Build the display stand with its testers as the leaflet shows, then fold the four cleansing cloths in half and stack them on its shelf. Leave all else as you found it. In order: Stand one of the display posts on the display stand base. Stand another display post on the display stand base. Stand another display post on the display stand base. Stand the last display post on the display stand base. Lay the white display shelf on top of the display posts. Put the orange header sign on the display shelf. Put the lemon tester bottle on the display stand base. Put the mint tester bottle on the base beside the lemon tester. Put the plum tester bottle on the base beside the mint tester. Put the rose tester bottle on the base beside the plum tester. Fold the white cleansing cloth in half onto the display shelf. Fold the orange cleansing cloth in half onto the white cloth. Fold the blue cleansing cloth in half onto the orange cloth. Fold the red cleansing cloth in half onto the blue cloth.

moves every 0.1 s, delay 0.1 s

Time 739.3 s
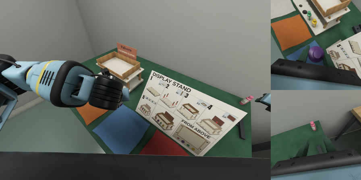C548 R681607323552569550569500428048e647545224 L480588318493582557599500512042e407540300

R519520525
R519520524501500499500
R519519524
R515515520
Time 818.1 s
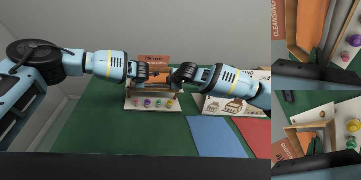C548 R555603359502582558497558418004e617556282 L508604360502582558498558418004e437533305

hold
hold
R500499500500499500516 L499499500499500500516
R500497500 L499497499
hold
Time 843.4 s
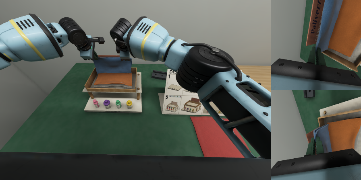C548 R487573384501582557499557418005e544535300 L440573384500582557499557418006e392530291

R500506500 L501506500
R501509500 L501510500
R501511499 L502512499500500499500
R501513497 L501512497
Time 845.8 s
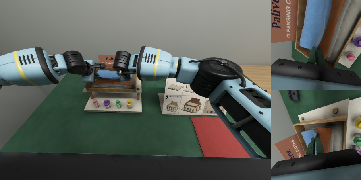C548 R488595363500582557499557418005e560545303 L440596363501582557499557418006e380539283

R500510491 L500510491
R500510491 L500511491
R500509491 L500510491
R499508492 L500508493
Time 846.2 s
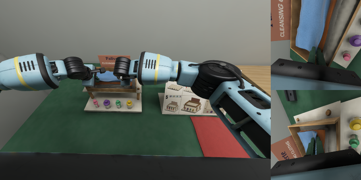C548 R488600359500582557499557418005e561547303 L440600359501582557499557418006e379541281

R500506495 L500506495
R500504497 L500504497
hold
hold
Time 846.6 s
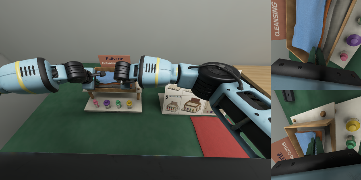C548 R488602357500582557499557418005e561548303 L441602357501582558499558418006e378542281

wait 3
R500500499 L500500499
R500500498 L499499498
R500500497 L499499497
R500500497500501500500 L500499497
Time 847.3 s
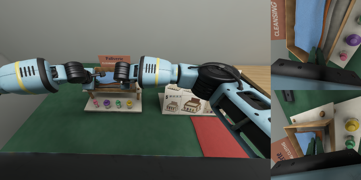C548 R488602356500582557499557418005e561548303 L440602357501582557499557418006e378542280

R500500497 L500500498499500500500
L500500498
R500499499
hold
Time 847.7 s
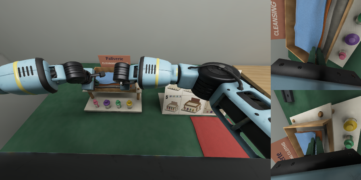C548 R488602355501582557499557418005e561548303 L440602356501582557499557418006e378542280

hold
hold
R500500499501500500514 L500499500501500501514
R499499498 L500498499
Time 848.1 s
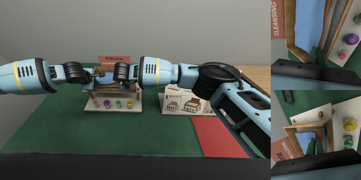C548 R488601355501582558499558418009e561548303 L440601356500582557499557418014e378542280

hold
R500499500
hold
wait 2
R500498498 L500498498e501495500
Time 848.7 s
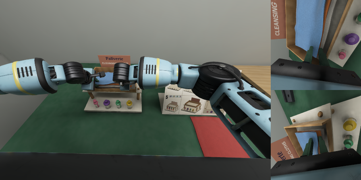C548 R488601355501582558499558418019e561547303 L440601355500582558499558418020e377542280

R500495496 L500495495
R500492493499499500500 L500491493
R500491490 L500491491
R500489490 L500489490
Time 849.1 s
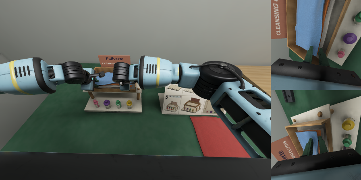C548 R488599353500582557499557418019e562546303 L440599353500582558499558418020e376540279

R500489491500500500505 L500490490500500499504
R500488491 L500489491
R500488491500500500503 L499488491500500500505
R500488492 L500488491
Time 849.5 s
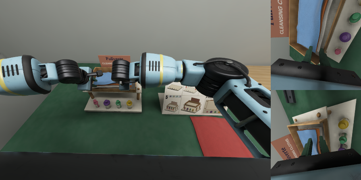C548 R488594349500582557499557418028e564543303 L440594349501582558499558418028e374538276

R500488492 L500489492
R500490494 L500490494
R500494496 L500493496
R500497498 L500497498
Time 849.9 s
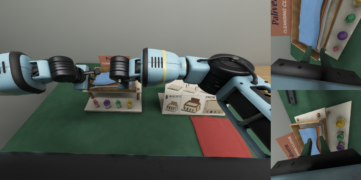C548 R488589346500582557500557418028e564541303 L440590346501582558499558418028e373537275

R500499499500500500503 L500499499500500500503
L500500500
hold
hold
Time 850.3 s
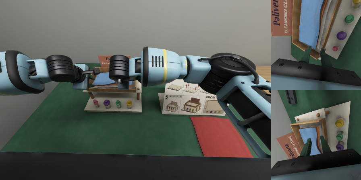C548 R488589345500582557500557418031e564541303 L440589346501582558499558418031e373537275

hold
R501502491497500500500 L501503491497500500500
R503505480495500500503 L503505480494500500500
R506508468492500500500 L505508468492500500503
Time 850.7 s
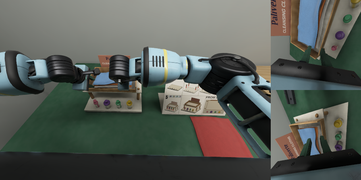C548 R488590341500584554500554416033e565541303 L441590342501584554499554416031e373537274

R509510460490501500500 L508510460490500501504e500497499
R513512458489501500500 L513513457488500501500e502497503
R519513460489501500504 L518514460488500500500e508499509
R525515465489500500500 L523515466490500500500e513500515
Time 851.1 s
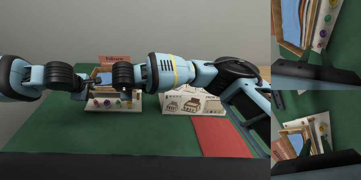C548 R494595324500591541499541409038e571544303 L446595325501591541499541409035e374536275

R529516469490500500500 L528515470491500500505
R532516472491501500500 L532515474491501500500
R534516474492501500504 L533515476492501501500
R534516474492501500500e534507490 L533516476492501501500
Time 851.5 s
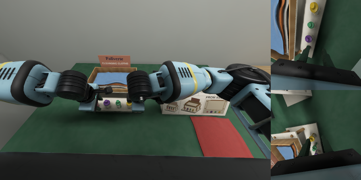C548 R507601312500596529498529404042e584549301 L459601313500596529498529404040e383537285

R534516474492500500500 L534516476492500500504
R535515475492500500500 L534516477492500500500
R536516477491501500503 L535516478492501500500
R537515481492501500500 L536514481493501500500
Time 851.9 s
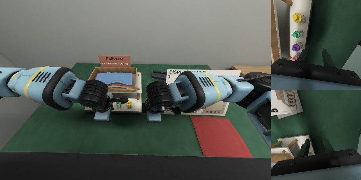C548 R522608302500598518497518402045e599553295 L474609303500598517497517402044e397541295

R539514483494500500500 L539514484494500500500e540509520
R540513486495500500500 L540513488495500500500e541508517
R541512489496501500500 L541512491496501500500e542510514
R541512492496501499500 L541511494496501500500e542511511
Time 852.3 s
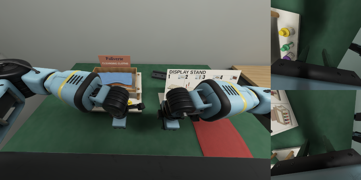C548 R539614295500599510496510401045e616555284 L491614297500600510497510401044e416545303

R541512492496501499500 L541512494496501500500e542512509
R542511492496501500500 L542511494497501499500e542511506
R543511492496501500500 L542511494497501499500
R542511493496500500500 L542511494497500500500
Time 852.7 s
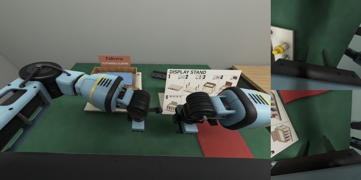C548 R557618292500600504495504400045e631555268 L509619294500600504496504400044e434550306

R540511493496500500500 L540511494496500500500
R533509494 L533509495
R523506496498501500500 L523506497498501499500
R512503498 L512503499
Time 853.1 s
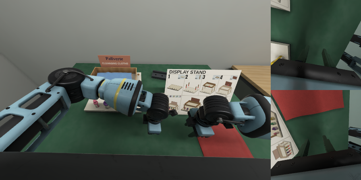C548 R571622289500600500495500400045e639553255 L523623292500600500495500400044e447555305

R504501500 L504501500500500500500
hold
hold
hold
B500498500
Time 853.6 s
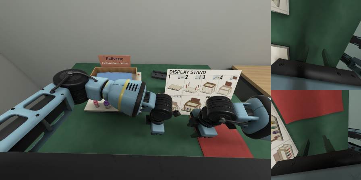C548 R572623289500600499494499400045e639553254 L524623292500600500495500400044e449555304

B500494500
B500490500
B499485500
B499481500
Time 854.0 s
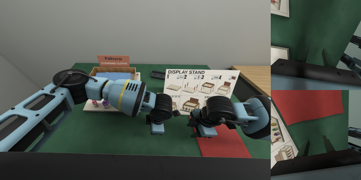C548 R573622289500600499494499400045e640553253 L524623292500600500495500400044e449555304

B499478500
B499474500
B499471500
B499468500
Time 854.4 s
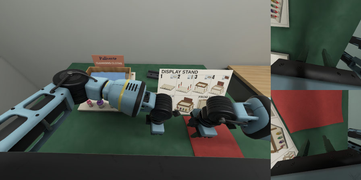C548 R573622289500600500494500400045e640553254 L524623292500600500495500400044e449555304

B498466500
B498465500
B498463499
B499462499
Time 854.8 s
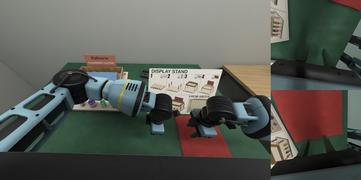C548 R573622289500600500494500400045e640553254 L524623292500600500495500400044e449555304

B499461500
B499461500
B498462500
B498464500
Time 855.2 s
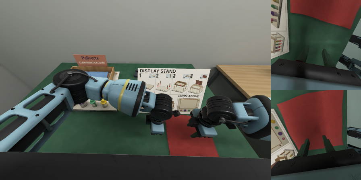C548 R572623289500600499494500400045e639553254 L524623292500600500495500400044e448555304

B498465500
B499467500
B499470500
B499473500
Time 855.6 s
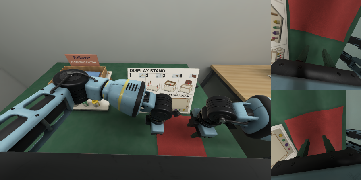C548 R572623289500600500494500400045e639553254 L524623292500600500495500400044e448555304

B499476500
B499479500
B499483500
B499487500
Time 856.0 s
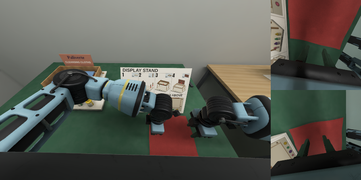C548 R572623289500600500494500400045e639553254 L524623292500600500495500400044e448555304

B500492500
B500496500
hold
hold
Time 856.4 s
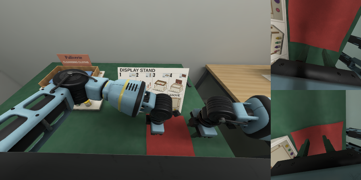C548 R572623289500600500494500400045e639553254 L524623292500600500495500400044e449555304

hold
hold
R500504500 L500504500
R500509499 L501509499
R501515499 L501515499
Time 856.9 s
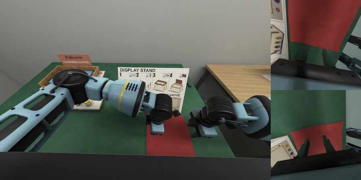C548 R572624289500600500494500400045e639554254 L524624292500600500495500400044e449556304

R501518498 L501519499
R501520498 L501521499
R501520499 L502520498
R501521499 L502520498
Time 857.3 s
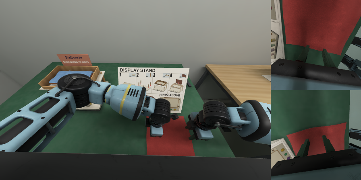C548 R573632288500600499494499400045e639557254 L525632291500600500495500400044e450561303

R501520498 L502519499
R501516498 L501516499500501500500
R500511499501500500500 L500512499
R500505500 L500506500
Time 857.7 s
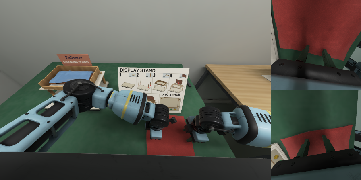C548 R573639288500600500494500400045e638560254 L525640290499600500494500400044e451565302

hold
R500500500
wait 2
R500501500 L500501500
R500502500 L500503500
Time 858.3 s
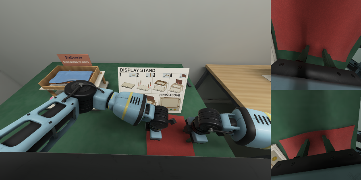C548 R573640288500600500494500400045e638560254 L525641291500600500494500400044e451565302

R500503500 L500504500
R500503500 L500503500
R500503500 L500503500
R500503500
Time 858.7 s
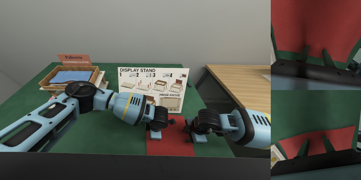C548 R573641288500600500494500400045e638561254 L526642291500600500494500400044e451566302

R500503500 L500503500
R500503500500500500492 L500503500500500500493
hold
R500502500 L500503500
hold
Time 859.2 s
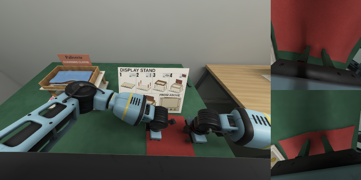C548 R573641288500600500494500400038e638561254 L526642291500600500494500400038e451566302

R500502501500500500493 L500503500500500500493
hold
R501502501500500500493 L500503501500500500492
hold
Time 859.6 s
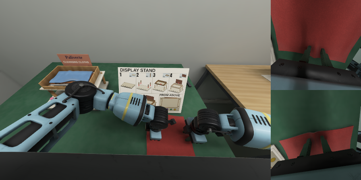C548 R573641288500600500495500400026e638561254 L526642291500600500494500400027e451566302

R501503501500500500493 L500503500500500500493
hold
R500502501500500500492 L499503501500500500493
hold
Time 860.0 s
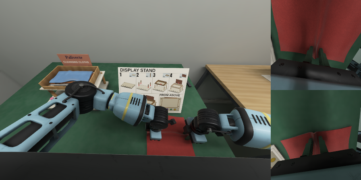C548 R573641288500600500495500400014e638561254 L526642291500600500494500400015e451566302

R501502501501500500493 L499503501500500500493
R501502501501500500493 L499503501500500500493
R501503500
hold
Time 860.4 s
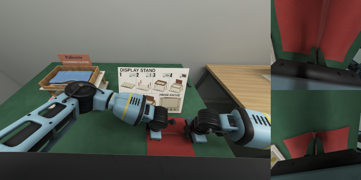C548 R573641288500600501495501400006e638561254 L526642291501600500494500400006e451566302

hold
hold
hold
hold
R501502500
L499504500
hold
R501503500 L499503500
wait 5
R501502500
hold
hold
R501503500
hold
hold
L499504500
hold
hold
hold
L499503500
hold
R501502500
hold
hold
R501503500
L499504500
hold
hold
L499503500
hold
hold
R501502500
hold
L499504500
R501503500
L499503500
hold
hold
hold
L499504500
hold
R501502500
L499503500
R501503500
hold
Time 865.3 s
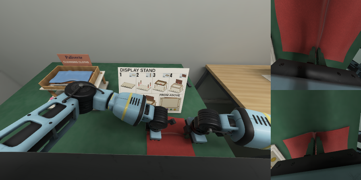C548 R573641288500600501494501400006e638561254 L526642291501600500494500400006e451566302

hold
R501503500499500500500 L499504500500499501500
L499503500
R501501500 L499502500500500501500
R501500500 L499501500
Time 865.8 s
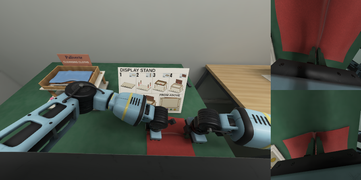C548 R573641288500600500494500400006e638561254 L526641291500600500495500400006e451566302

R500498500500500500490 L499498500
R500495500 L499495500
R500490500 L500490500
R500484500 L500484500
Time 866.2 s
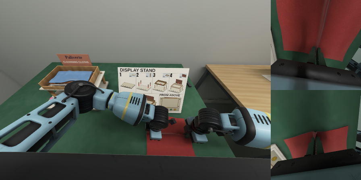C548 R573639288500600500494500400004e638560254 L525639290500600500494500400006e451565302

R500476500 L500476500
R501470500 L500471500
R500467500 L500467499
R500466500 L500466500
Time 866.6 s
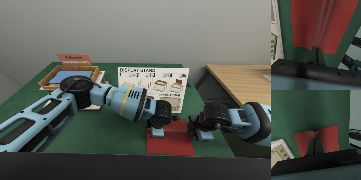C548 R573627288500600500494500400004e640556252 L526627290500600500495500400006e450559303

R500466500 L500466500500500501500e500479503
R499467500 L499467500e500479503
R496467501 L497467500e497480503
R492469503 L493469502
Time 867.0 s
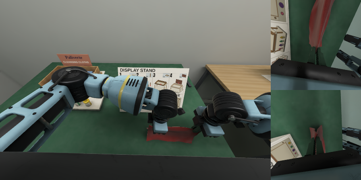C548 R572612288500600500494500400004e640551252 L525612290499600500495500400006e449550305

R488470505501500500500 L488469504502500500500
R484472508503500500500e492489518 L484472506504499500500
R480475509505499500500 L480475507505499500500
R477478510505499500500 L477477508505499500500
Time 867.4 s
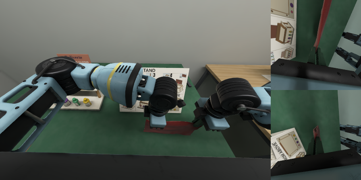C548 R566599291500600504495504400004e637546259 L518600293499600505495505400006e443543306

R475480511505499500500 L475479509505499500500
R474480512505499499500 L474480509505499500500
R474481512505499499500 L474481509505499500500
R473480512506498500500 L474480509505499500500
